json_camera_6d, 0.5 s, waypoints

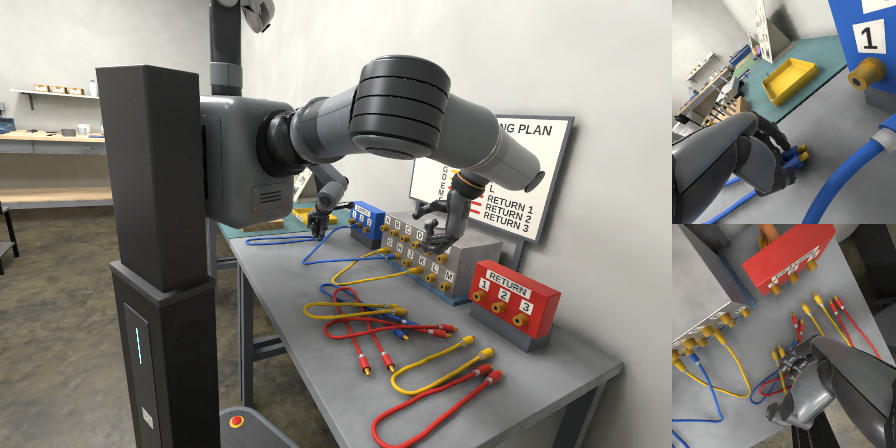R 199 12 753, -66 24 71, 28 96 -6, 48, tips 17 14 123, 26 79 124, 6 79 125, -13 40 67. L -67 44 1288, -10 93 35, 43 35 -83, 16, tips 17 -31 123, 26 -73 124, 6 -55 124, -13 -40 65. Base. Camera 1279, 8 -95 -30
{"right": {"position": [0.199, 0.012, 0.753], "rotation": [0.692, -0.161, 0.704, 0.283, 0.957, -0.060], "gripper": 0.048, "thumb": [0.017, 0.014, 0.123], "index": [0.026, 0.079, 0.124], "middle": [0.006, 0.079, 0.125], "ring": [-0.013, 0.040, 0.067]}, "left": {"position": [-0.067, 0.044, 1.288], "rotation": [0.900, -0.069, 0.431, 0.426, 0.354, -0.833], "gripper": 0.016, "thumb": [0.017, -0.031, 0.123], "index": [0.026, -0.073, 0.124], "middle": [0.006, -0.055, 0.124], "ring": [-0.013, -0.040, 0.065]}, "base": [0.000, 0.000, 0.000]}

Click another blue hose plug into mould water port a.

{"right": {"position": [0.199, 0.012, 0.753], "rotation": [0.692, -0.161, 0.704, 0.283, 0.957, -0.060], "gripper": 0.048, "thumb": [0.017, 0.014, 0.123], "index": [0.026, 0.079, 0.124], "middle": [0.006, 0.079, 0.125], "ring": [-0.013, 0.040, 0.066]}, "left": {"position": [-0.067, 0.046, 1.287], "rotation": [0.902, -0.097, 0.422, 0.428, 0.346, -0.835], "gripper": 0.001, "thumb": [0.017, -0.034, 0.122], "index": [0.026, -0.070, 0.124], "middle": [0.006, -0.054, 0.123], "ring": [-0.013, -0.040, 0.065]}, "base": [0.000, 0.000, 0.000]}
